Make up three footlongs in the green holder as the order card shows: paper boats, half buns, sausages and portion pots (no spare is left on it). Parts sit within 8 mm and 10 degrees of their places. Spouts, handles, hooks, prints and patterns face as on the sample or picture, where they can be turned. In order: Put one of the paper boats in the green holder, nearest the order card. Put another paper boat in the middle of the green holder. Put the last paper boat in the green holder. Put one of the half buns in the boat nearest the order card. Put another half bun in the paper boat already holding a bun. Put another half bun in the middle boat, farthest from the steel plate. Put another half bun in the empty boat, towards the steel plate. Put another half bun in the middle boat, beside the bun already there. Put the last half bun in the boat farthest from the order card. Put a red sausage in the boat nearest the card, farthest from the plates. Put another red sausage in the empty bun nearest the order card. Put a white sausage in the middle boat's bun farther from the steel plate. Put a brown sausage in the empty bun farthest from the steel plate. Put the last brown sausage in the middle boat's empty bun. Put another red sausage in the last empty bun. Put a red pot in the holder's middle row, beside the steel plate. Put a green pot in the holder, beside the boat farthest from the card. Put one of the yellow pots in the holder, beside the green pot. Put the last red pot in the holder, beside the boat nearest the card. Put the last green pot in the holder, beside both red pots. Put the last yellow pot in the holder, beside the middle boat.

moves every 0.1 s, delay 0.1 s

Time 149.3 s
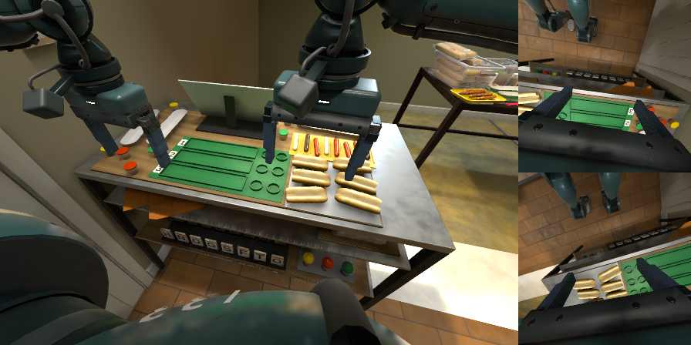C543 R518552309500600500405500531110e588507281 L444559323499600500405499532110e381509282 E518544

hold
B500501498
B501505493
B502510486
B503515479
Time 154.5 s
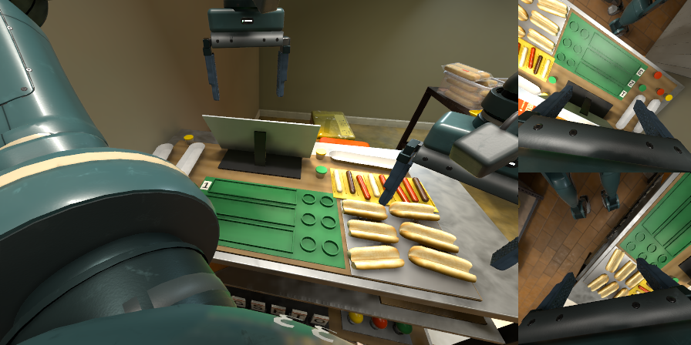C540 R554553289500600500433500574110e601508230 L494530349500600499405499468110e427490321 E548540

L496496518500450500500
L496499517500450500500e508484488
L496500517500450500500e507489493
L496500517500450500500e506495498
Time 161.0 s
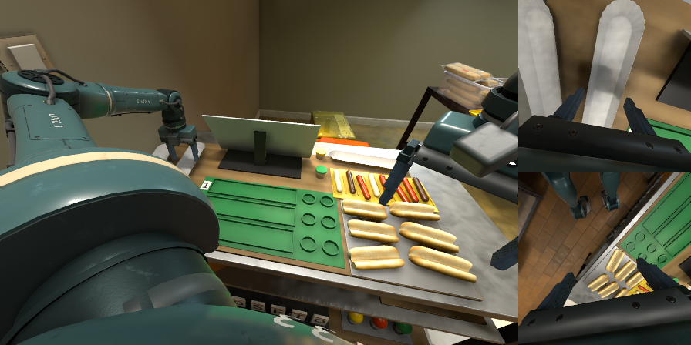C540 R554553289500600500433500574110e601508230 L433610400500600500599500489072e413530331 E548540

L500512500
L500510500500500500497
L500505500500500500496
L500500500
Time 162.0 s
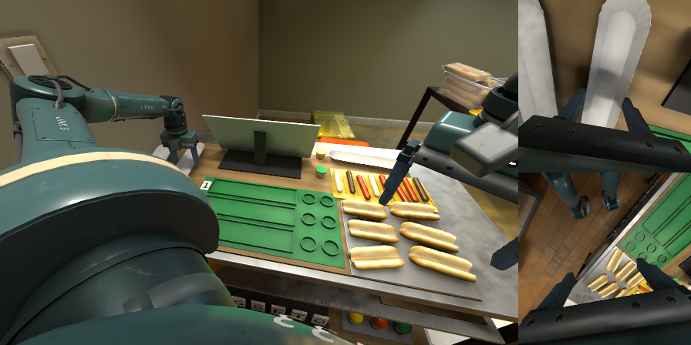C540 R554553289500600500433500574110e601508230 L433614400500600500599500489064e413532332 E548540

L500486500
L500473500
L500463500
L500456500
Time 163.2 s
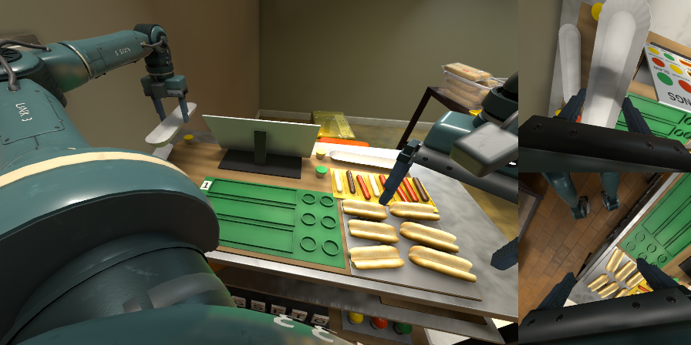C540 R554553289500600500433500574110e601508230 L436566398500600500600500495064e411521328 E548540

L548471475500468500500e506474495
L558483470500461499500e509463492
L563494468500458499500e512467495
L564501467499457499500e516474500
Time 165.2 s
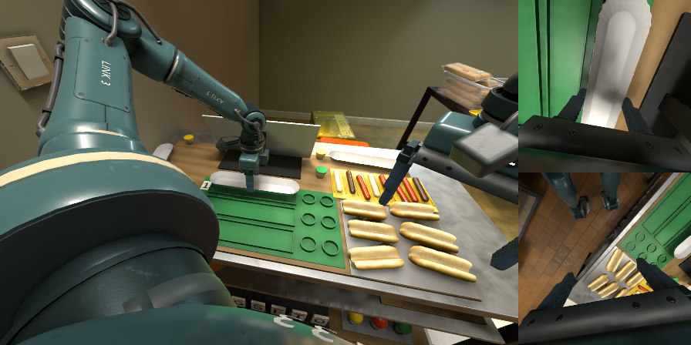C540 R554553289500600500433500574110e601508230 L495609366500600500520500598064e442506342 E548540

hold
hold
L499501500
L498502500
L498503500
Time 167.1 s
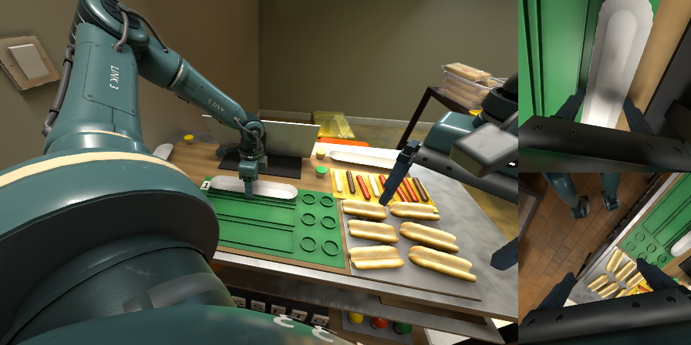C540 R554553289500600500433500574110e601508230 L494613366500600500520500598069e443508343 E548540

L500474500
L499462500500500500504
L496456501500502500500
L489454503500505500500
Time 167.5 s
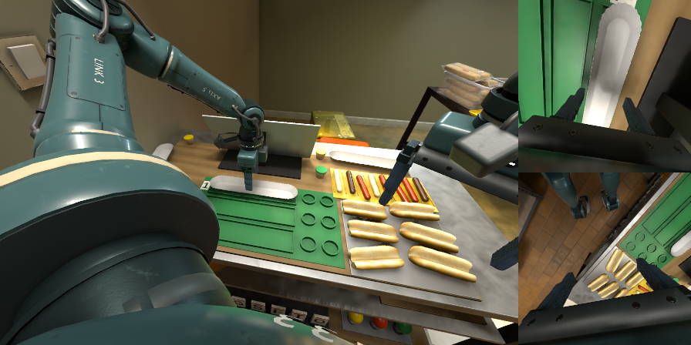C540 R554553289500600500433500574110e601508230 L494600366500600500520500598073e437502337 E548540

L472456508500512500500
L455460512500519501500
L442473515500524501500
L434486517500528501500
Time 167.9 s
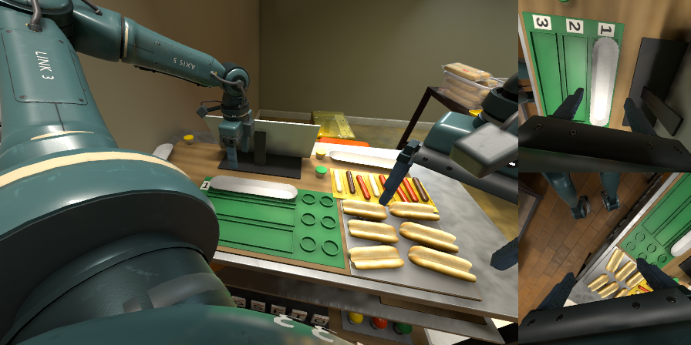C540 R554553289500600500433500574110e602508230 L480582370501600501540499591073e420502327 E548540

L431495518500529501500
L430499519500529502500
L430500519500530502500
L429501519500530502500
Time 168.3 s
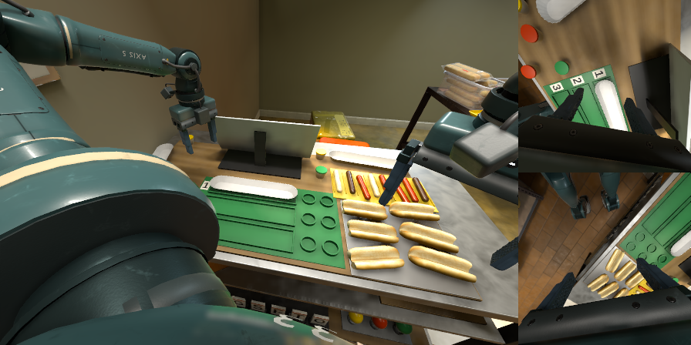C540 R554553289500600500433500574110e602508230 L451580378501600500575499566073e410504317 E548540

L429506519501530502500
L430513518501529501500
L433524518500528501500
L439535516500525502500
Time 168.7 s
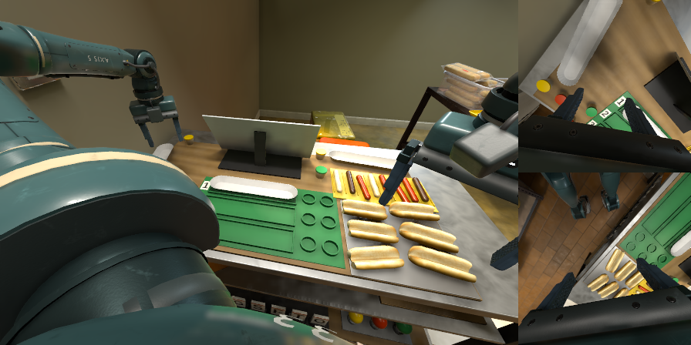C540 R554553289500600501433499574110e601508230 L422584386502600500596499528073e405511316 E548540

L455543512501519502500
L472545508501512502500
L486540504
L494531502
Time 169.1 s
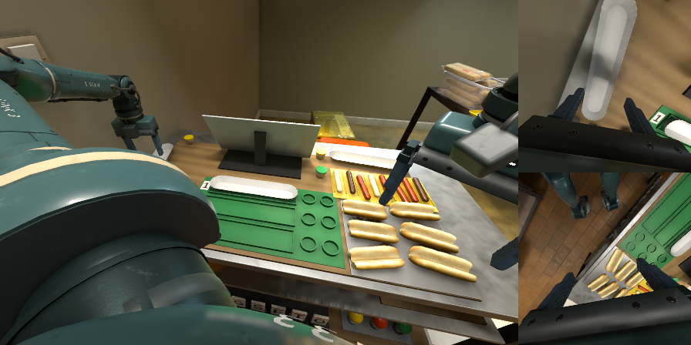C540 R554553289500600501433500574110e601508230 L406603390501600500600499504073e406520321 E548540

L498519500
L499509500500501501500
L500503500
hold
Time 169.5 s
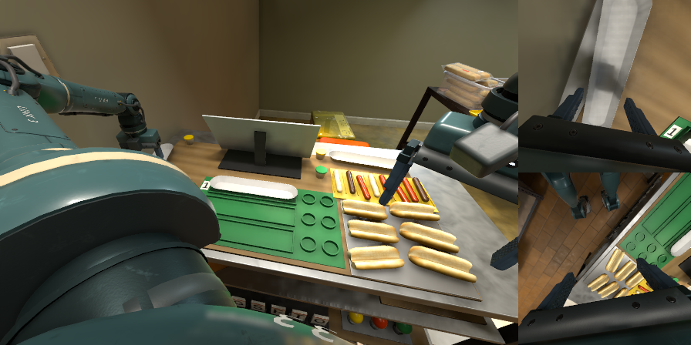C540 R554553289500600501433500574110e601508230 L405609391500600500600500503073e406522323 E548540

hold
hold
L500502501
L500505501
L500509501
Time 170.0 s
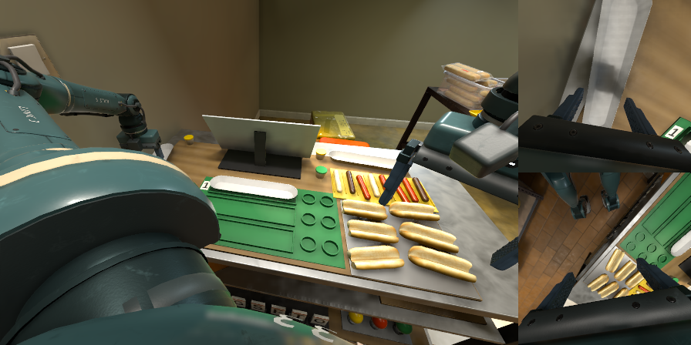C540 R554553289500600500433500574110e601508230 L405610391500600500600500503073e407523323 E548540

L500511501
L500511501
L500508500501500500497
hold
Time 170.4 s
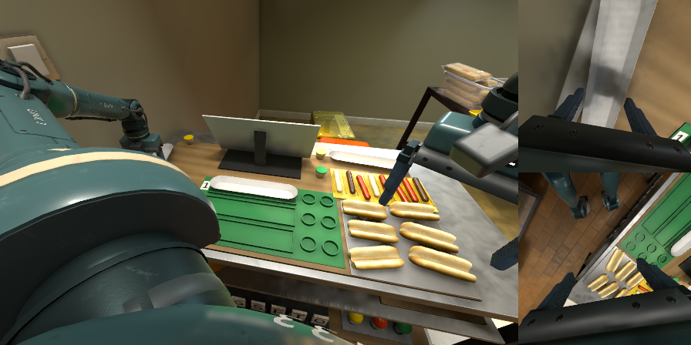C540 R554553289500600500433500574110e601508230 L405614391500600500600500503073e407524324 E548540

hold
L500499500500499500497
hold
L500500500500500500497
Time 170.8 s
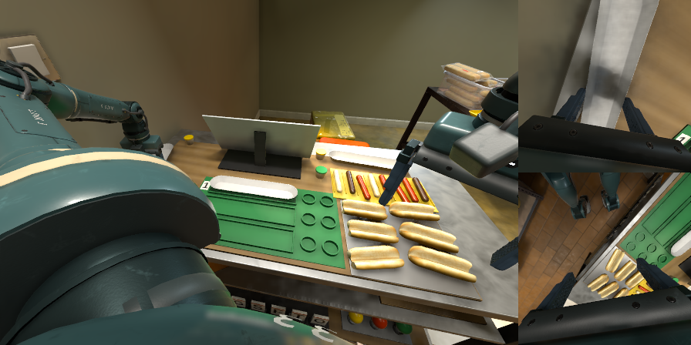C540 R554553289500600500433500574110e601508230 L405614391500600500600500504067e407524324 E548540

hold
hold
L500494500500500500497
L500487500
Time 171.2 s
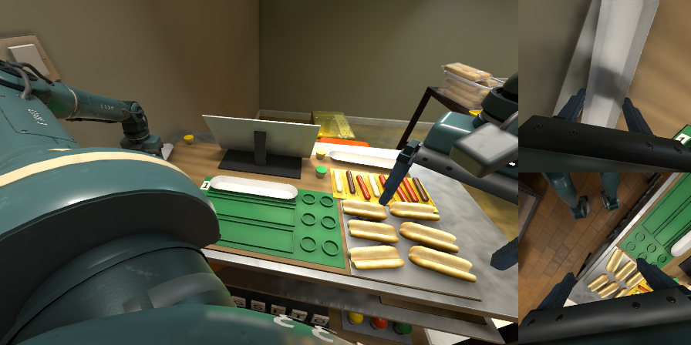C540 R554553289500600500433500574110e601508230 L405614391500600500600500504064e407524324 E548540

L499474500500500500496
L500462500499500499509
L500455500499500500509e495488488
L500455500500500500500
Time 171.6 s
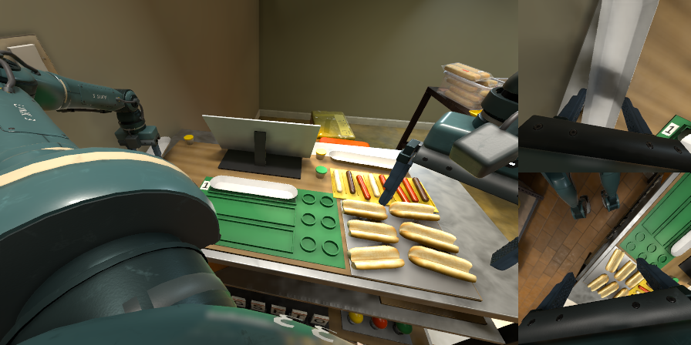C540 R554553289500600500433500574110e601508230 L405601391500600500600500504063e405519320 E548540

L501455499
L503454498500502500500
L511454494500507500500
L522455488500514499500
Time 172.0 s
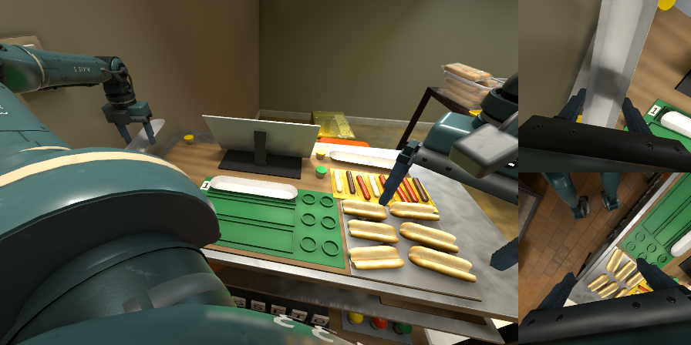C540 R554553289500600500433500574110e601508230 L406581390500600500600500501064e405512315 E548540

L537455481499523499500
L548455475499531500500
L554462471500535500500
L556471470500536499500
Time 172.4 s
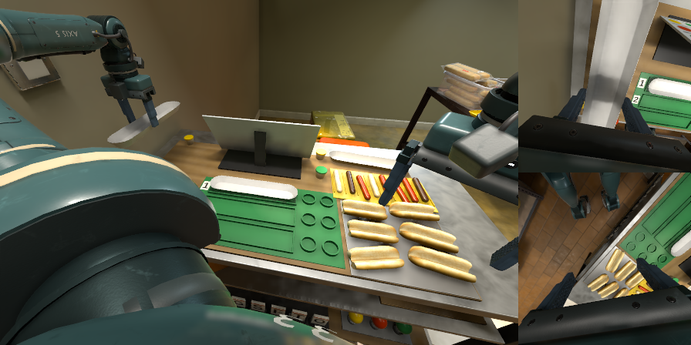C540 R554553289500600500433500574110e601508230 L426560380499600501591501458064e404504307 E548540

L557485470499537499500e498501496
L557497470499537500500e498507503
L558508470499537500500
L558517470499537499500
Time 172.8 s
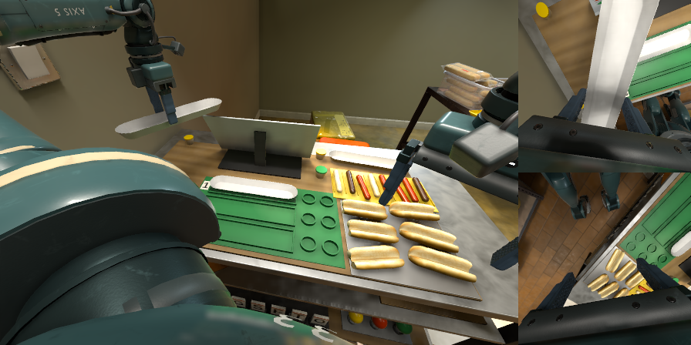C540 R554553289500600500433500574110e601508230 L447556368499600501561501421064e404505308 E548540

L558529470499536499500
L557539471499536499500
L555549472500535499500
L550557474500531499500
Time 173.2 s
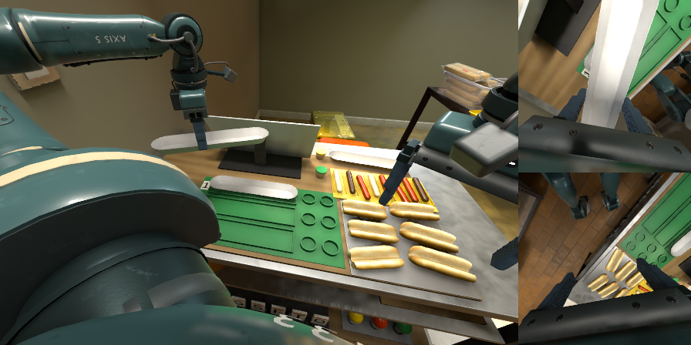C540 R554553289500600500433500574110e601508230 L471569355499600500511500401064e407513320 E548540

L537561481499523499500
L522560488499514499500
L510554494500506499500
L503546498
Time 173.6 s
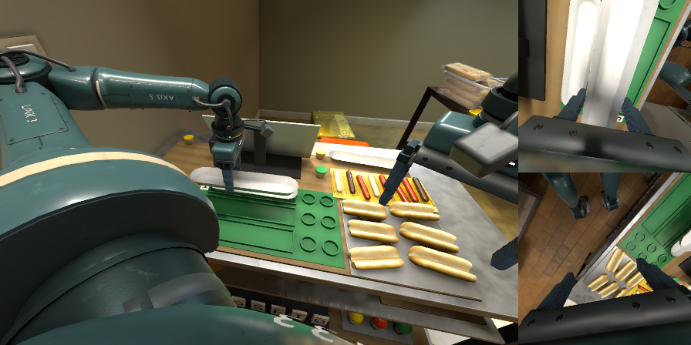C540 R554553289500600500433500574110e601508230 L485597348500600500481500402064e413527331 E548540

L500534500
L499524500500500500500
L499513500
L500506500
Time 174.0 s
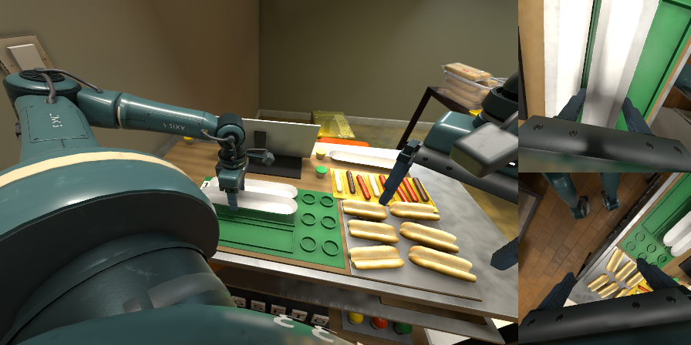C540 R554553289500600500433500574110e601508230 L484608348500600500480500402064e414531333 E548540

hold
hold
hold
L500502500
L499504500
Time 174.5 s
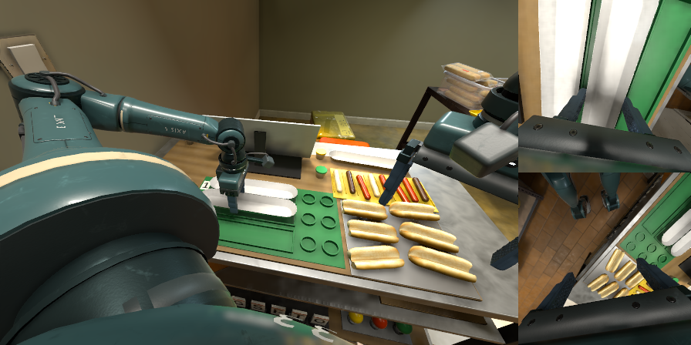C540 R554553289500600500433500574110e601508230 L485609348500600500481500402064e414531333 E548540

L499507500
L500508500
L500507499
L500505500
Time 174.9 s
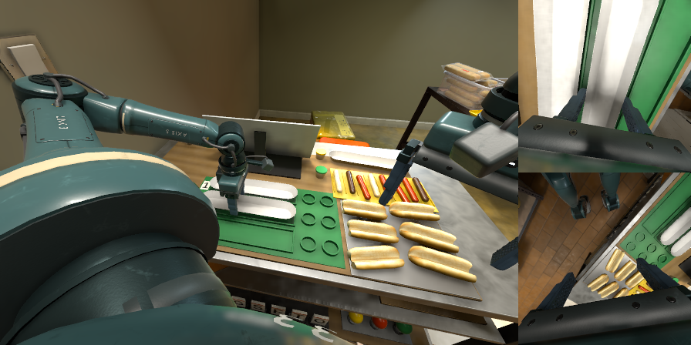C540 R554553289500600500433500574110e601508230 L484612348500600500481500402064e415532334 E548540

L500504500
L500503500500500500510
L500502500500500500505
hold
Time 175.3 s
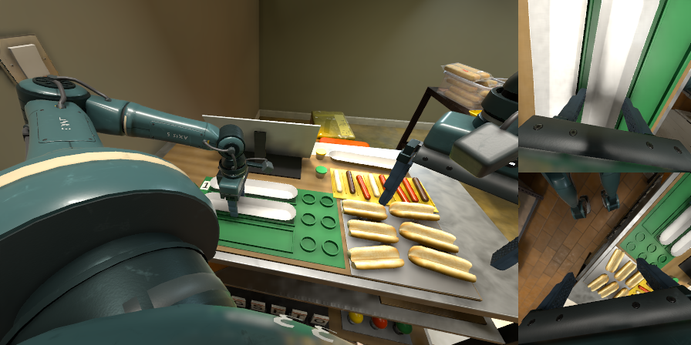C540 R554553289500600501433500574110e601508230 L484613348500600500480500402068e415533334 E548540

hold
hold
hold
L500494500
L500487499
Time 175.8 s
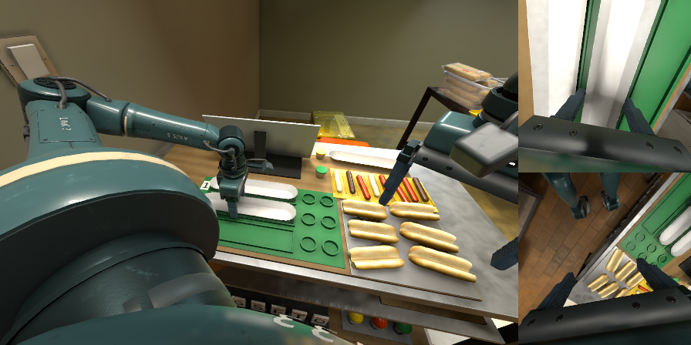C540 R554553289500600500433500574110e601508230 L484612348500600500481500402069e415532334 E548540

L499473496
L499463494500500500540
L498464493500500500540
L498472492500500500540
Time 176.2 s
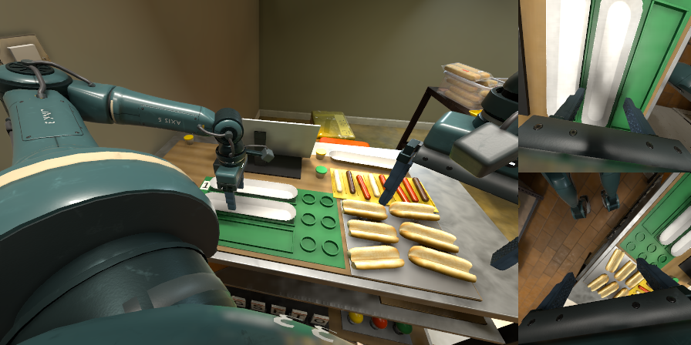C540 R554553289500600500433500574110e601508230 L484597345500600500480500402084e413525330 E548540

L499484493
L499494496
L499499498
hold
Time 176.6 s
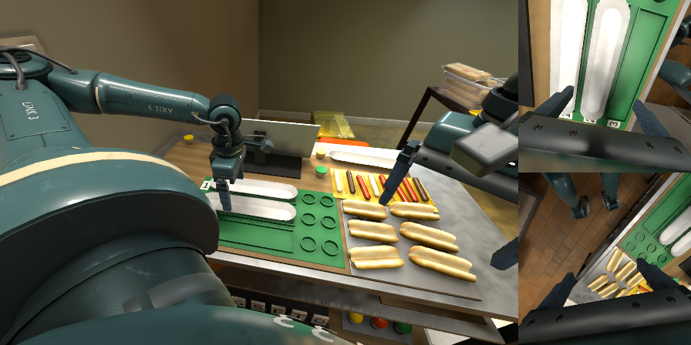C540 R554553289500600500433500574110e601508230 L483595343500600500481500402110e412522328 E548540

hold
hold
B500499502
B500498507
B500497515
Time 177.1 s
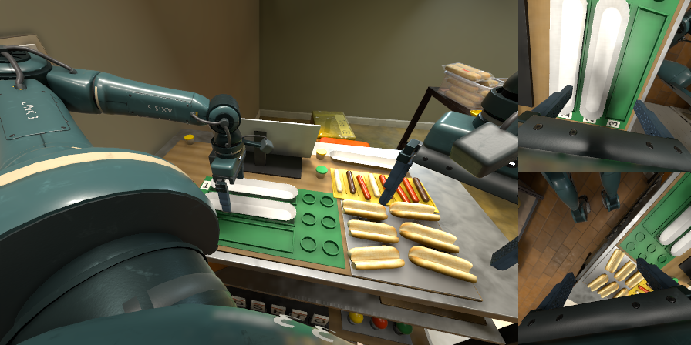C540 R554553289500600500433500574110e601508230 L483595343500600500481500402110e412522328 E548540

B500496523
B500495531
B500493539
B501491546
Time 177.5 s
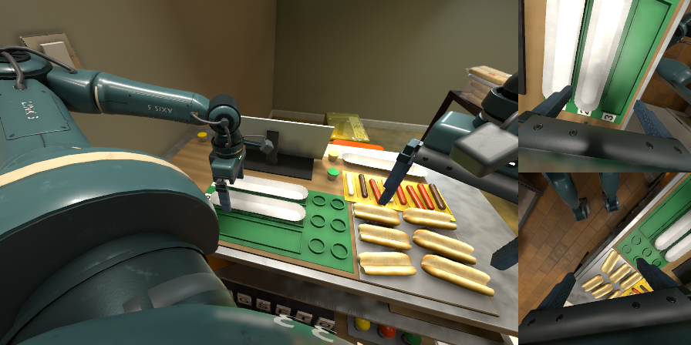C540 R554553289500600500433500574110e601508228 L483595343500600500481500402110e413522330 E548540

B501490552
B501489558
B501488564
L500500500 B501487569
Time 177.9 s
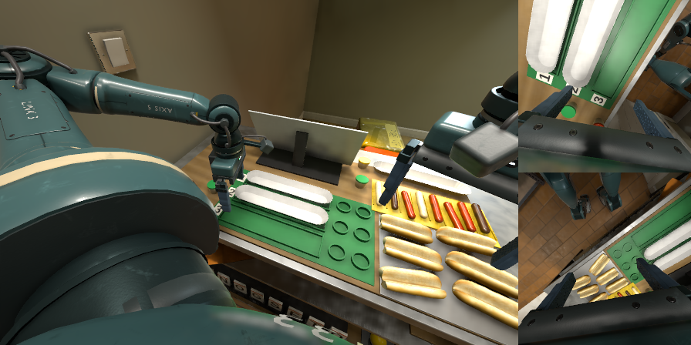C540 R554553289500600500433500574110e601508230 L483595343500600500481500402110e412522328 E548540

B501487573
B501486576
B501485579
B501485582
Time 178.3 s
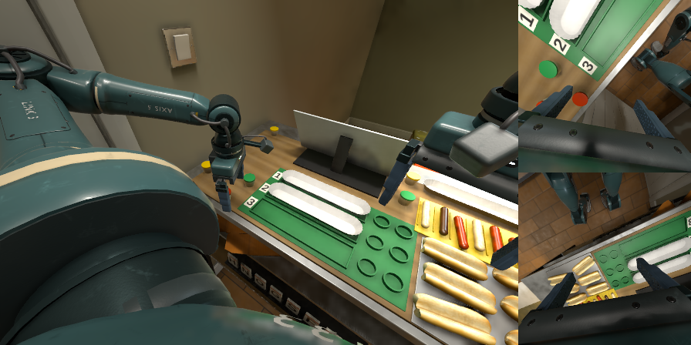C540 R554553289500600500433500574110e601508230 L483595343500600500481500402110e412522328 E548540

B501485583
B501485583
B501484583
B502484582
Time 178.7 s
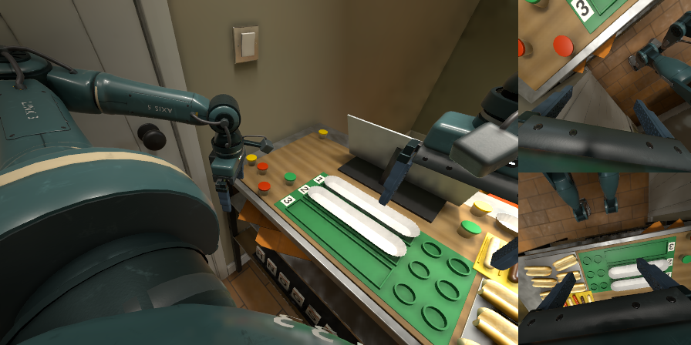C540 R554553289500600500433500574110e601508230 L483595343500600500481500402110e412522328 E548540

B502485579
B501486577
B501487574
B501487570
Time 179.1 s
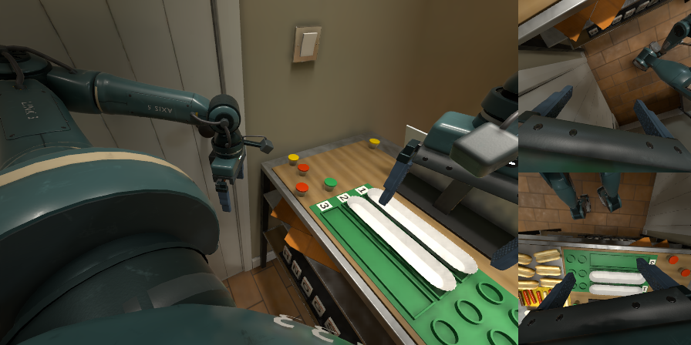C540 R554553289500600500433500574110e601508228 L483595343500600500481500402110e414522331 E548540

B501488564
B500489559
B500490553
B501491547
